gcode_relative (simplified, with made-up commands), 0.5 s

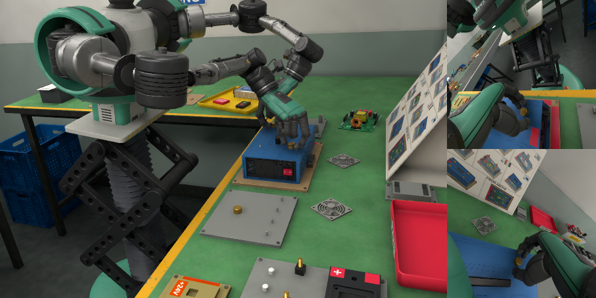R 494 -29 92, 0 -1 -100, 94 -34 0, 26, tips 15 26 125, 24 67 126, 6 67 125, -10 40 66, -22 39 60. L 416 111 90, 0 0 -100, 82 58 0, 26, tips 15 -26 125, 24 -67 125, 6 -68 125, -10 -40 66, -21 -39 60. Base. Camera 670 -931 492, -34 85 -41, 94 34 -8

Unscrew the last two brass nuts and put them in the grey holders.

T1 G91 G1 X0.4 Y0.0 Z0.6 A0.0 B0.0 C4.2 S0.0
T1 M100 (thumb) 0.2 5.5 -0.4
T1 M100 (index) 0.0 -8.7 -0.7
T1 M100 (middle) 0.0 -8.6 0.1
T2 G91 G1 X-0.4 Y0.8 Z0.6 A0.1 B-0.2 C4.2 S10.4
T2 M100 (thumb) 0.1 -6.7 -0.1
T2 M100 (index) 0.0 5.6 0.0
T2 M100 (middle) 0.0 8.3 0.1
